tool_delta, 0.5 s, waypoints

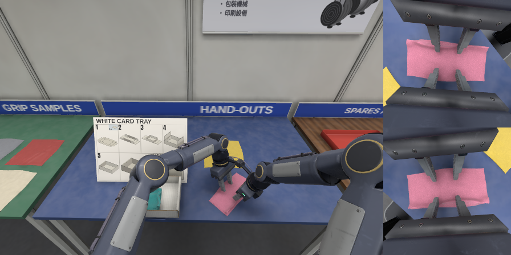R 202 688 434, -25 94 24, 70 0 71, 41. L 156 689 479, 24 94 -24, -71 0 -71, 42. Base. Camera 1512, 0 61 80, 100 0 0

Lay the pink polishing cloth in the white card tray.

R500500505500500500500 L501500508 B500500500
